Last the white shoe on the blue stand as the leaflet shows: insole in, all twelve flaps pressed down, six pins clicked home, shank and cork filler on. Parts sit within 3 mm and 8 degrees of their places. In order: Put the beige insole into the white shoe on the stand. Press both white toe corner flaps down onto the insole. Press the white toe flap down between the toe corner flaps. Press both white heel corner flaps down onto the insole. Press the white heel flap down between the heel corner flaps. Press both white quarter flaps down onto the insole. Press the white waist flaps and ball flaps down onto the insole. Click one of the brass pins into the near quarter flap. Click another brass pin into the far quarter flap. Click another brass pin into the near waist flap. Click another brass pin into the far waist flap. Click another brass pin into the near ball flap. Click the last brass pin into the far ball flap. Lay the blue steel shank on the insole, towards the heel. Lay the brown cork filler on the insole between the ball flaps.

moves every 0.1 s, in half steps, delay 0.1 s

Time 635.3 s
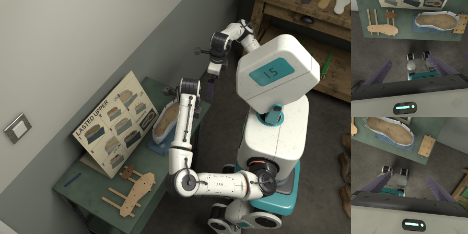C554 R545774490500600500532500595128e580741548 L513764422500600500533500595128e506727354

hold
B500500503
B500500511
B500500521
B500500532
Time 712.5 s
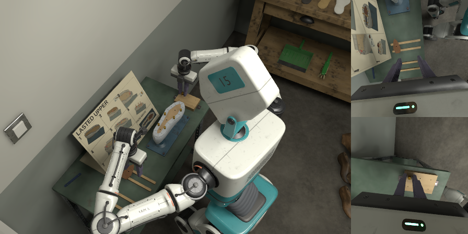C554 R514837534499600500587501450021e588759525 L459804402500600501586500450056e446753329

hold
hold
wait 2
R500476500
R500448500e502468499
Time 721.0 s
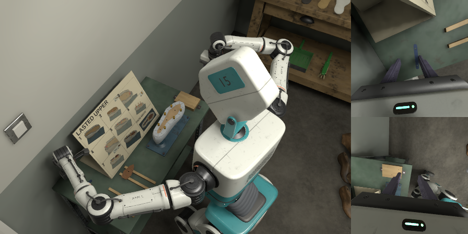C554 R548799521499600501587501450060e622747522 L393843405500600500572500431056e440765347

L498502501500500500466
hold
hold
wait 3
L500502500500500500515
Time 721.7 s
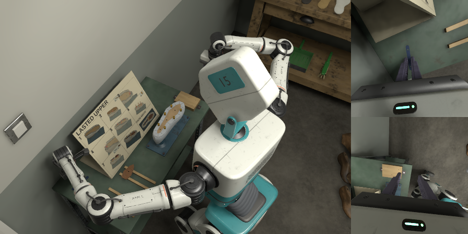C554 R548799521499600501587501450060e622747522 L393843405500600500572500431011e440765347

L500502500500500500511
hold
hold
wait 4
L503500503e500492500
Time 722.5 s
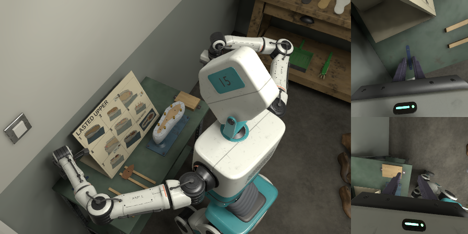C554 R548799521499600501587501450060e622747522 L393843405500600500572500431022e440765347

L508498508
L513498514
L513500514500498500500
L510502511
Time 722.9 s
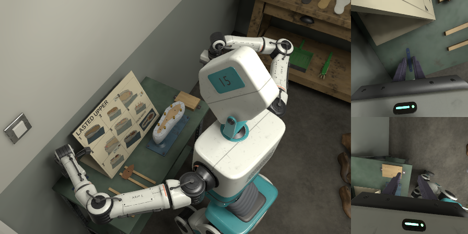C554 R548799521499600501587501450060e622747522 L395843407500600500573500431022e440764348

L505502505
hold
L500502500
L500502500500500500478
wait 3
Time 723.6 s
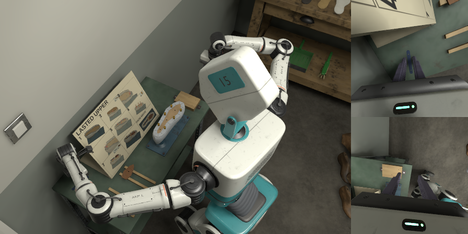C554 R548799521499600501587501450060e622747522 L396843408500600500573500431022e440764348

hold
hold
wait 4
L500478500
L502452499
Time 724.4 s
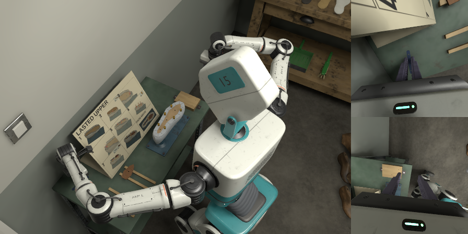C554 R548799521499600501587501450060e622747522 L396843408500600500573500431011e440763348

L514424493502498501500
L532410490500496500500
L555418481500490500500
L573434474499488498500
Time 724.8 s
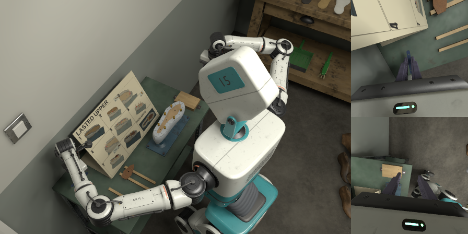C554 R548799521499600501587501450060e622747522 L401826406499600501574501433011e442759340

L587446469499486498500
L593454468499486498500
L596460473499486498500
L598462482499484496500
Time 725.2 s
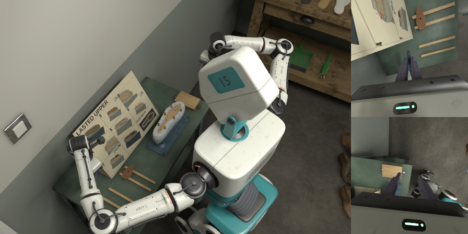C554 R548799521499600501587501450060e622747522 L420814400498600501581502441011e447757328

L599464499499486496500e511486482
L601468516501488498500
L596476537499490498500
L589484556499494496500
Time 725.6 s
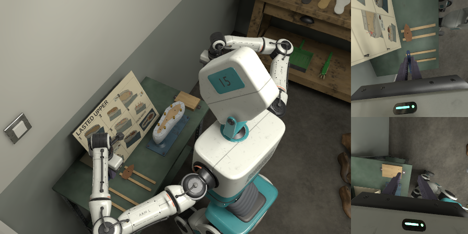C554 R548799521499600501587501450060e622747522 L441807401498600501587502450011e447755328

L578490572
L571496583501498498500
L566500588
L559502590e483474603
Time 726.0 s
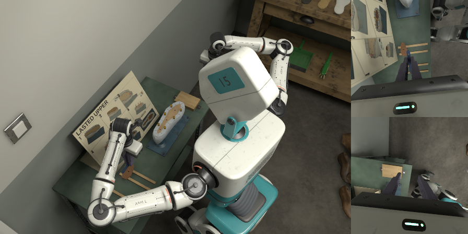C554 R548799521499600501587501450060e622747522 L458805417499600500588501452011e440750348

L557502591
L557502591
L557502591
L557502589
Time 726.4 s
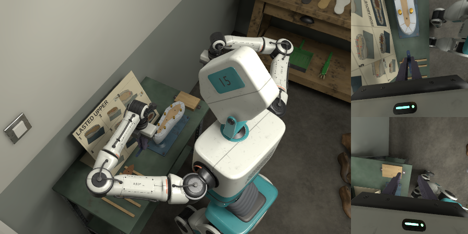C554 R548799521499600501587501450060e622747522 L470806437500600500588500452011e440746372

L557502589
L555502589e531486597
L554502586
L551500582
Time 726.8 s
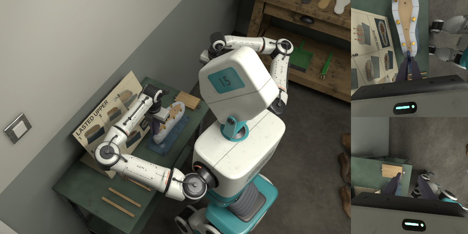C554 R548799521499600501587501450060e622747522 L483806456500600499588500452011e446744394

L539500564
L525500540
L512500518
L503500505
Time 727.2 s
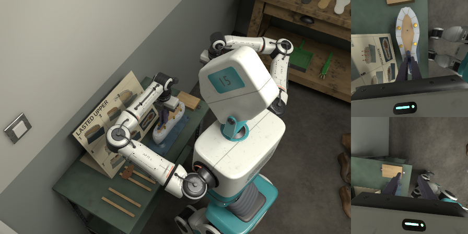C554 R548799521499600501587501450060e622747522 L490806468500600500588500452011e452744404

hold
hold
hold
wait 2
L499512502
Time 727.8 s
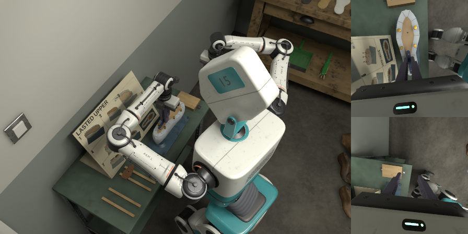C554 R548799521499600501587501450060e622747522 L490806469500600500588500452011e452744404

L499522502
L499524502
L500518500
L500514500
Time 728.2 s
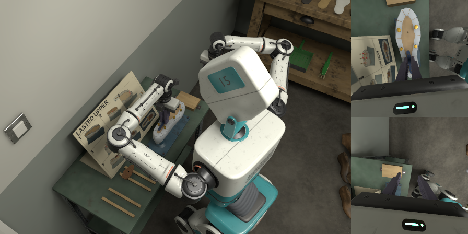C554 R548799521499600501587501450060e622747522 L490810469500600500588500452011e451746404

L500512500500500500514
L500506500500500500508
hold
hold
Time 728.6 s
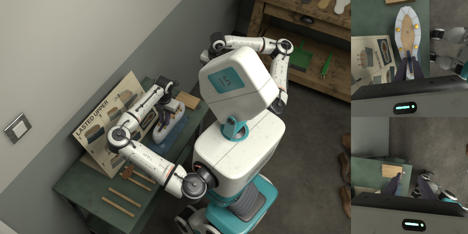C554 R548799521499600501587501450060e622747522 L490812469500600500588500452025e451747405

hold
hold
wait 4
L497478497
L492458490500500500535
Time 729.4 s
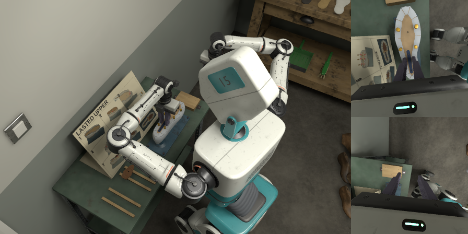C554 R548799521499600501587501450060e622747522 L490810469500600500588500452019e451746404

L473460462e483474461
L453474434
L443486419
L440496414
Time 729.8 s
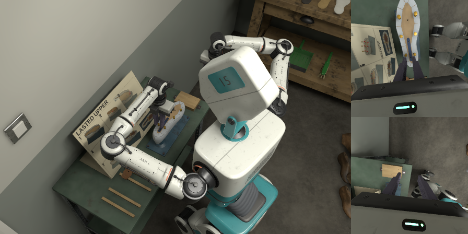C554 R548799521499600501587501450060e622747522 L483804459500600501588501452024e447743395

L437504415
L437510417
L436518419e485514405
L436526421
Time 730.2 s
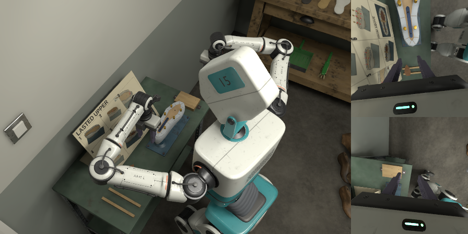C554 R548799521499600501587501450060e622747522 L469805440500600501588501452054e440746374

L435534425498502501500
L435542431
L439556441
L446570447498500499500
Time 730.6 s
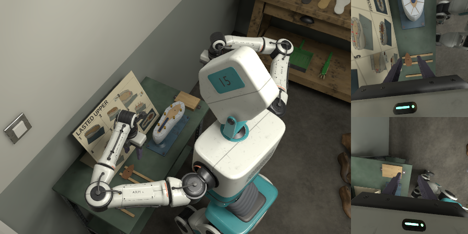C554 R548799521499600501587501450060e622747522 L455814425500600501587501451054e439752353

L459580460
L474582474
L487566488e504514486
L493544494
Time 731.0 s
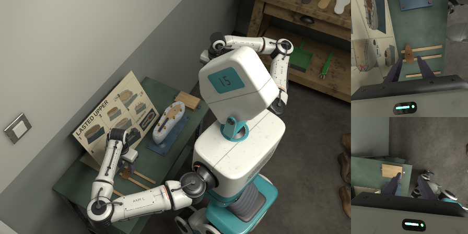C554 R548799521499600501587501450060e622747522 L447831417500600500587500451054e441759342

L498520499
hold
hold
hold
L500500500
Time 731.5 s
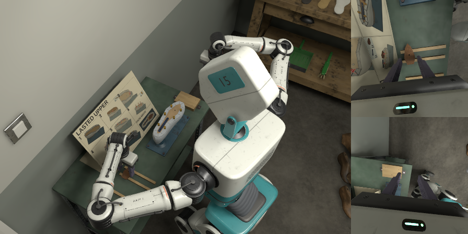C554 R548799521499600501587501450060e622747522 L447835416500600500587500451054e441760342

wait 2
L500512500
L502522501
L502524501
L502520501
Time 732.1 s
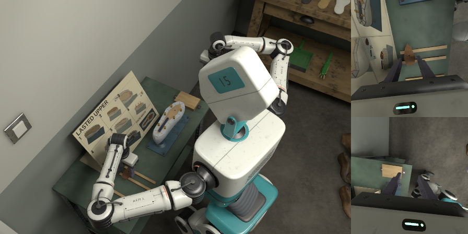C554 R548799521499600501587501450060e622747522 L447837416500600500587500451054e441761342

L500512500
hold
hold
L500500500500500500460
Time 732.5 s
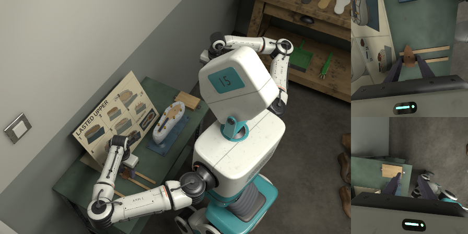C554 R548799521499600501587501450060e622747522 L447840416500600500587500451054e441762342

L500500500500500500460
L500500500500500500460
hold
L500500500500500500490
L500500500500500500490
L500500500500500500490
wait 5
L500478500
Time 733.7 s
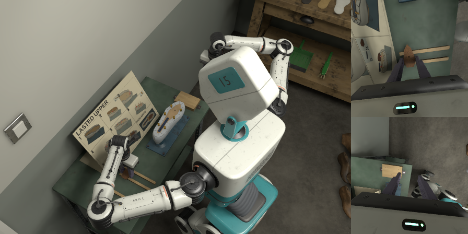C554 R548799521499600501587501450060e622747522 L447840416500600500587500451041e441762342

L502452501
L509428506
L519412515
L530410527500502500500
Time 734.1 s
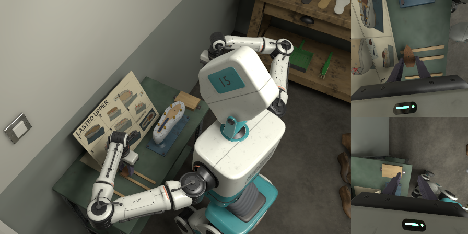C554 R548799521499600501587501450060e622747522 L448831417500600500587501451041e441759342

L543418534e493462544
L552430545
L556440556
L559454565
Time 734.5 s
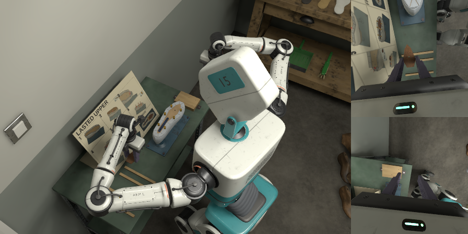C554 R548799521499600501587501450060e622747522 L456812424499600500587501450041e440752351

L561468574
L560484578e508476595
L559496582e515480595
L559500582e521488594
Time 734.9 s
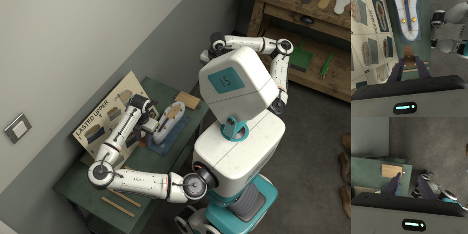C554 R548799521499600501587501450060e622747522 L471805442499600499587500451041e441745378

L559502584e527494594
L559502584e534494592
L559502584e541494589
L559504584e546496584
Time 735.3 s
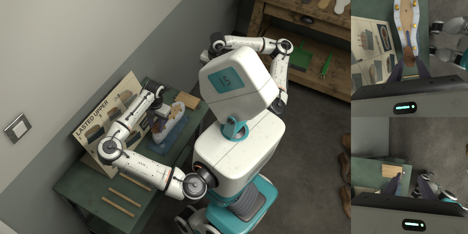C554 R548799521499600501587501450060e622747522 L484805461500600499587500451041e449743399

L557504583e552496580
L555502581
L551500573502502501500
L539502556
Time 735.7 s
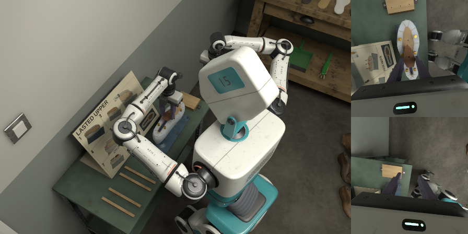C554 R548799521499600501587501450060e622747522 L497806478500600499587500450041e461743416

L524502535
L510500517
hold
hold
